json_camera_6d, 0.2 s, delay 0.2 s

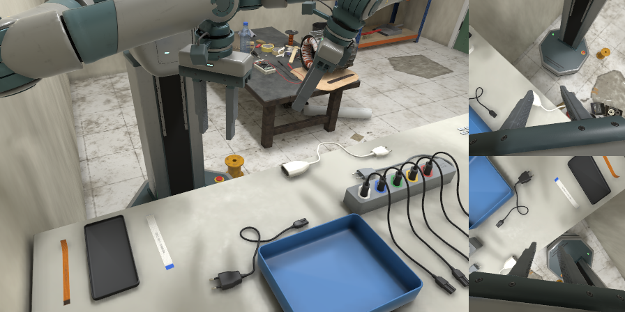R -37 -56 730, -1 78 62, -92 -24 30, 50. L 164 -143 869, -34 68 65, 28 -59 76, 64. Camera 596, 0 -79 -61
{"right": {"position": [-0.037, -0.056, 0.730], "rotation": [-0.384, 0.569, -0.727, -0.923, -0.245, 0.296], "gripper": 0.050}, "left": {"position": [0.164, -0.143, 0.869], "rotation": [-0.897, -0.443, -0.008, 0.283, -0.588, 0.758], "gripper": 0.064}}

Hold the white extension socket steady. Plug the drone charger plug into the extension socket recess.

{"right": {"position": [-0.012, 0.055, 0.673], "rotation": [-0.731, 0.414, -0.543, -0.682, -0.449, 0.577], "gripper": 0.050}, "left": {"position": [0.159, -0.077, 0.873], "rotation": [-0.866, -0.368, -0.339, -0.051, -0.611, 0.790], "gripper": 0.064}}
